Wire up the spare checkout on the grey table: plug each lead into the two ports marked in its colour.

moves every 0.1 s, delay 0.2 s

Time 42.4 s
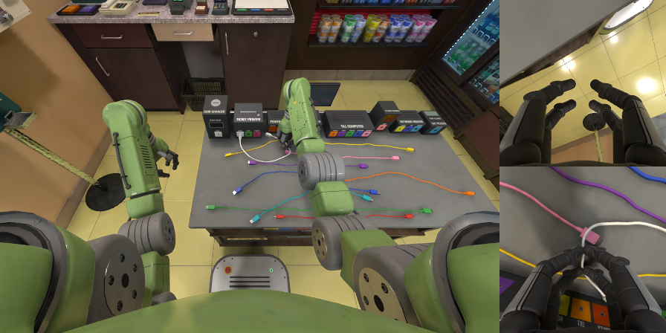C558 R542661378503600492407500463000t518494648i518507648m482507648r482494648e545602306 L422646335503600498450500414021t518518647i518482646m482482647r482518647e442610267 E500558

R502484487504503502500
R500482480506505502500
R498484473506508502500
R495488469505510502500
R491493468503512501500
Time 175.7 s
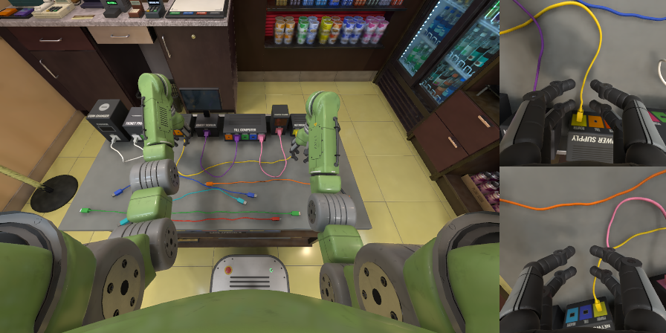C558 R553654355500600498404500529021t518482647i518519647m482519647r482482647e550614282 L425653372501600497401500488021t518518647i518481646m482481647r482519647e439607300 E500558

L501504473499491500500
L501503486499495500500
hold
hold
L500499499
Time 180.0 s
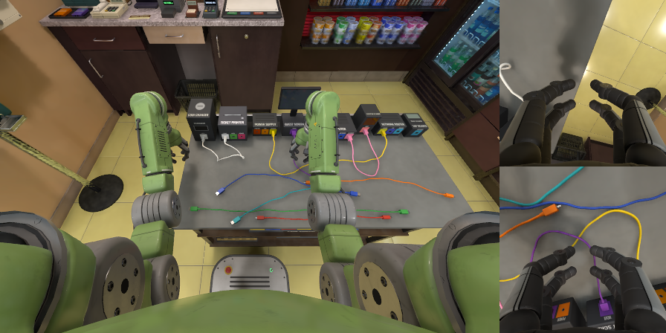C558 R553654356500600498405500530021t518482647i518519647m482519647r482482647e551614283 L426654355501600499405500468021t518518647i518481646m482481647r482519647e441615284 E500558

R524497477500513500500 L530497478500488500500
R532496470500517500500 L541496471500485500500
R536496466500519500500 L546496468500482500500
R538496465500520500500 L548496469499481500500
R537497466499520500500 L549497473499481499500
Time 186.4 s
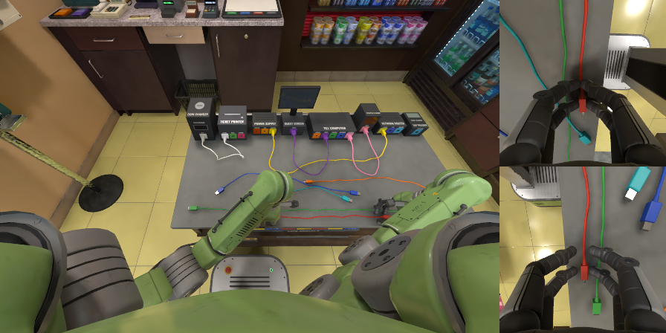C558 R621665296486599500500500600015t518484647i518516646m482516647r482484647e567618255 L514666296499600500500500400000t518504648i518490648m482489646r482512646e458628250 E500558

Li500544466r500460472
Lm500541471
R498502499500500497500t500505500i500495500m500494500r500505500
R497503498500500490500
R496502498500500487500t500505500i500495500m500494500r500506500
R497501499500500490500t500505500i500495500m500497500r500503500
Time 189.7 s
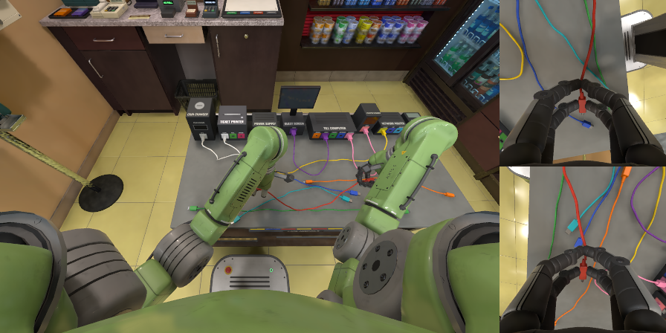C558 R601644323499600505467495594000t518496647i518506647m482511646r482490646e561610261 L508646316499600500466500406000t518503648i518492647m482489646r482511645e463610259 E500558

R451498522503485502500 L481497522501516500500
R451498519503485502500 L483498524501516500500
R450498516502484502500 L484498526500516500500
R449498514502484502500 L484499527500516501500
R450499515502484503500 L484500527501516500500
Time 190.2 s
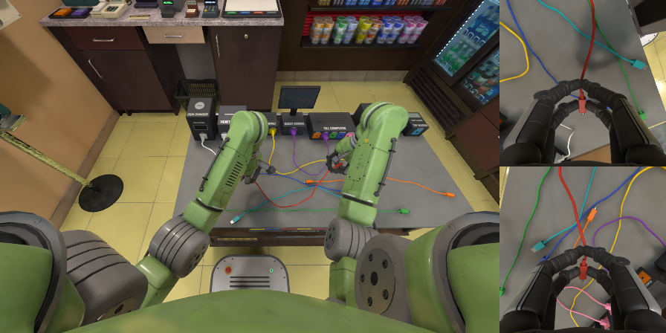C558 R576643336496600508444491582000t518496647i518506647m482511646r482490646e556611264 L498645328500600501440500420000t518503648i518492647m482489646r482511645e462607264 E500558

R452500518502483503500 L484500527501516500500
R454500523502483503500e492498517 L484500527501516500500
R456500528502484503500e491493522 L484500527501516500500e500498521
R458500530502485503500e491492526 L484501527501516500500
R459502531502484503500e490495529 L484501527500516500500
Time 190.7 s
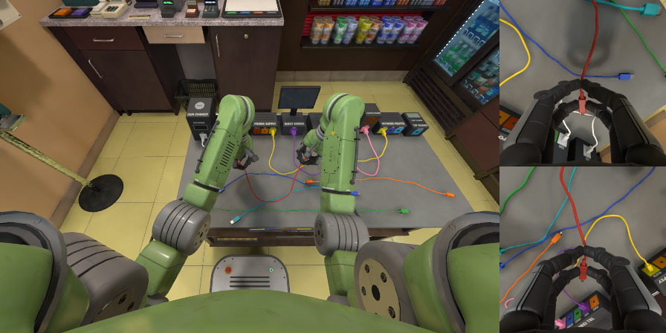C558 R551643346490599509422487562000t518496647i518506647m482511646r482490646e551612270 L490645342499600500419500441000t518503648i518492647m482489646r482511645e462604273 E500558

R459502532503484503500 L484501527500516500500
R459503532502484503500 L483503527501516500500e497490520
R459504531502485503500 L484506527501516500500e497493520
R460506531502485503500 L485509527501516500500
R463513530502485503500 L486513525501516500500
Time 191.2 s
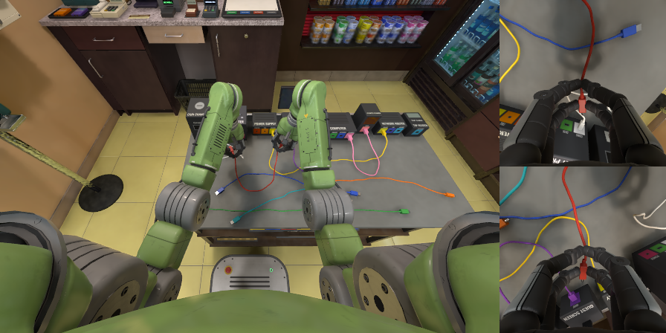C558 R529645362484598507409482537000t518496647i518506647m482511646r482490646e545608285 L481647357500600500406500467000t518503648i518492647m482489646r482511645e461601284 E500558

R467519529502486503500 L489513523501515500500
R475527525502487503500 L492513517501512500500
R485528521502487502500 L496509512501509500500
R494521515501490502500 L498505506501505500500
R499512509501494502500 L499503503501503500500
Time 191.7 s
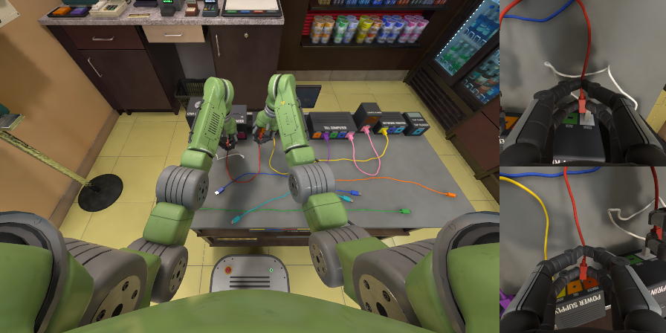C558 R510652377478598503403478512000t518496647i518506647m482511646r482490646e538605300 L475652369500600500400500493000t518503648i518492647m482489646r482511645e460599293 E500558

R502505504501497501500 L500501501501502500500
R501502501501498500500
R501500501 L500499499
L500500499500500500500
hold
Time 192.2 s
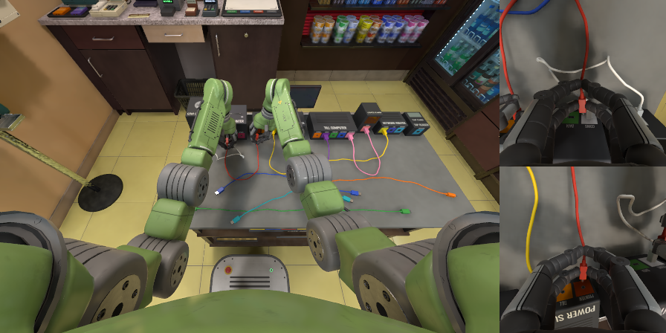C558 R508658382476597501403476500000t518496647i518506647m482511646r482490646e537604305 L475654372500600501400500500000t518503648i518492647m482489646r482511645e460599295 E500558

hold
hold
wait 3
R501499498 L501499498
hold
hold
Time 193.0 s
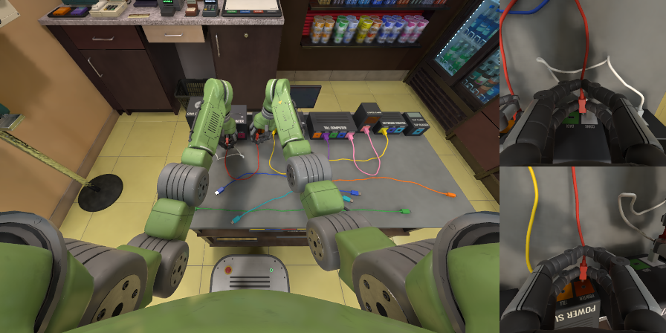C558 R508659382476597501403476500000t519496647i518506647m482511646r482490646e537604306 L475654372500600501400500500000t518503648i518492647m482489646r482511645e460600295 E500558

hold
R501499501500496501500
R502499504499492501500
R502499506499492500500
R501499506499495500500
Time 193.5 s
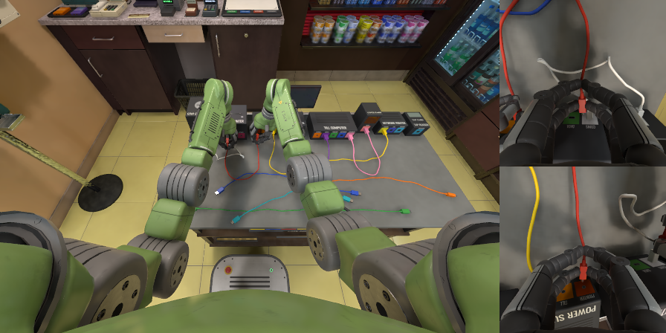C558 R509659382476597500403476498000t519496647i518506647m482511646r482490646e537603306 L475654372500600501400500500000t518503648i518492647m482489646r482511645e460600295 E500558

R501499504
R501499503
R500499503
R500498504
R500498504
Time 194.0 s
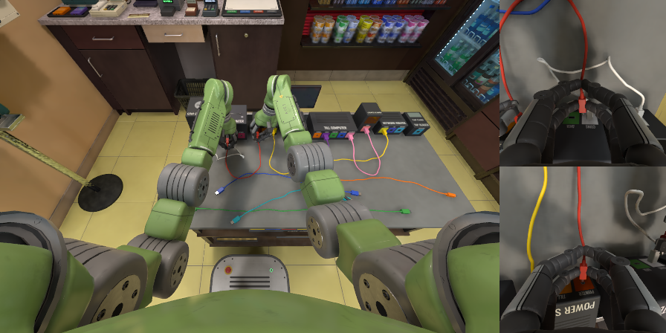C558 R509659385475597496404475491000t519496647i518506647m482511646r482490646e537599311 L475654372500600501400500500000t518503648i518492647m482489646r482511645e460600295 E500558

R500498504
R501498505
R501497506
R501497507
R501497508
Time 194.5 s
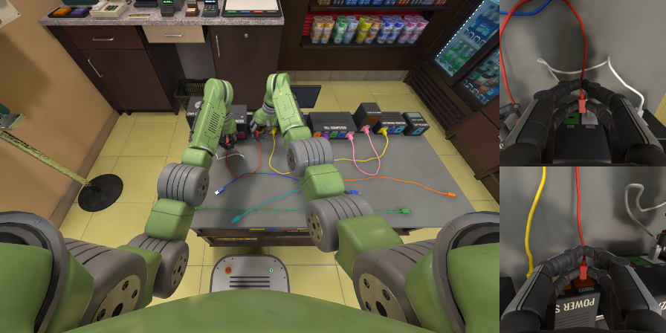C558 R509659388475597496404475491000t519496647i518506647m482511646r482490646e537596314 L475654372500600501400500500000t518503648i518492647m482489646r482511645e460600296 E500558

R501497507
R501496508
hold
hold
hold
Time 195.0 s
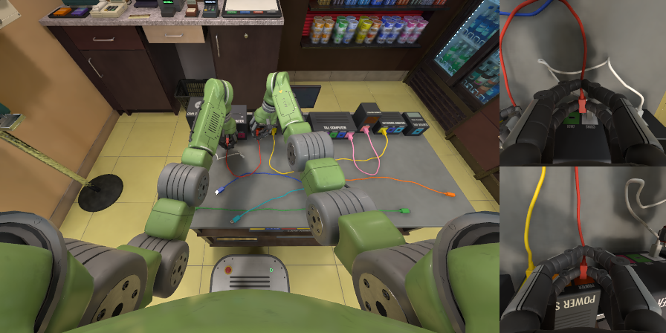C558 R509659390475597495404475491000t519496647i518506647m482511646r482490646e537594317 L475654372500600501400500500000t518503648i518492647m482489646r482511645e460600296 E500558

R501497501
R500498496
R500499495
Li500542467
hold
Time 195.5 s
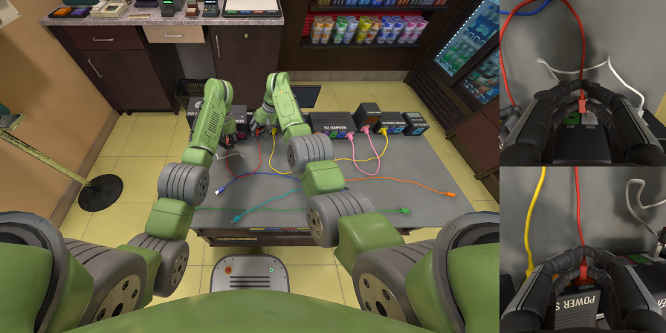C558 R509659389475597496404475491000t519496647i518506647m482511646r482490646e537595315 L475654372500600501400500500000t518502647i518493646m482489646r482511645e460600296 E500558

hold
hold
hold
hold
hold
hold
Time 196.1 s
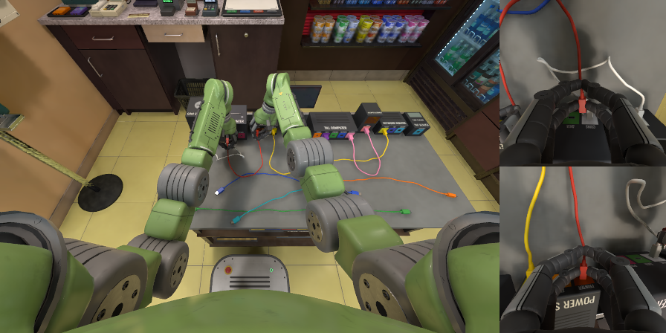C558 R509659388475597497404475491000t519496647i518506647m482511646r482490646e537597313 L475654371500600501400500500000t518502647i518493646m482489646r482511645e460600295 E500558

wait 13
R500499499t500531478i500458467m500459471r500540472
R500499501t500520486i500470479m500469481r500529482
Rt500500496i500494494m500491495r500508496
R500498500t500487500i500511500m500506501r500493501
R500497499t500485501i500514501m500508501r500492501
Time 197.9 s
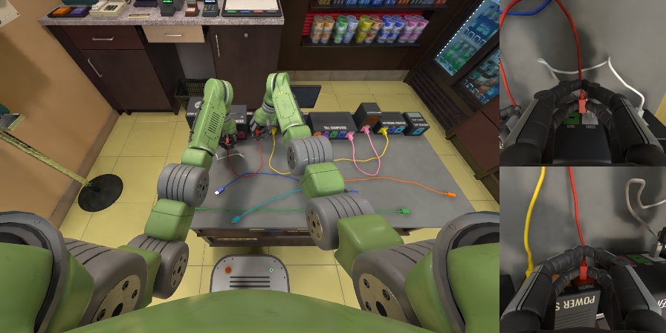C558 R509659388475597497404475491000t519496646i518506647m482511646r482489646e537596314 L475654372500600501400500500000t518503647i518493647m482489646r482511645e460600295 E500558

R501496497i500516502m500508501r500492501
R501495495t500495500i500508501m500505500
R502492493i500502500m500501500r500499500
R507488488500500498500t500501500i500499500 L504499498
R513485484500500496500m500499500 L509499498
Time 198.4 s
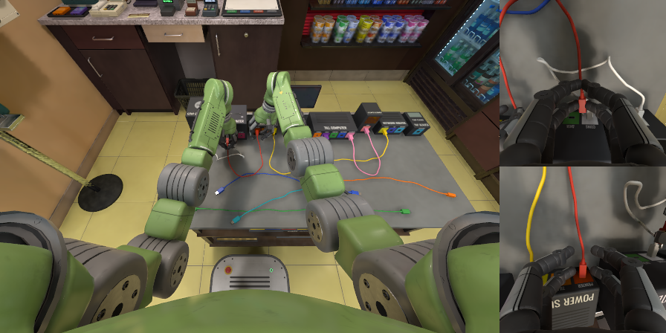C558 R509657387475597497404475491023t519481647i518520647m482520647r482480647e537596313 L475654372500600501400500500000t518503647i518493647m482489646r482511645e460600295 E500558

R521486478501500493500i500499500 L520500497
R528489473501500490500 L530502497
R531495470500500487500 L532506500
R531500472500500487500 L526508505
R524503477499499489500 L515509506
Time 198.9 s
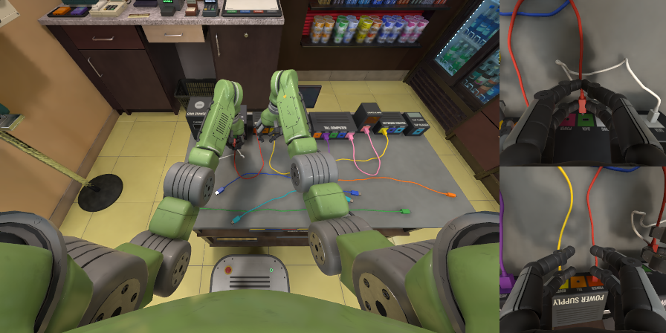C558 R519651378486599499401486491021t519481647i518519647m482519647r482481647e539600304 L484655371500600501400500500000t518503647i518493647m482489646r482511645e464600296 E500558

R516503485499499493500 L506506505
R508501492499500496500 L501503503
L499501501
hold
hold
